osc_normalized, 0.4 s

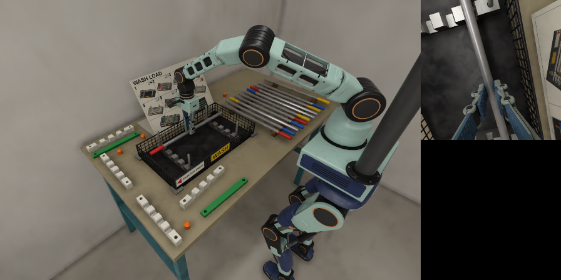R 613 226 65, 0 0 -100, 100 1 0, 16. Base. Camera -90 765 752, 55 -53 -65, -70 -71 -1

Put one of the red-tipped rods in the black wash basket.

[-0.002, -0.007, -0.174, 0.000, 0.000, 0.000, 1.00, 0.000, 0.000, 0.000]
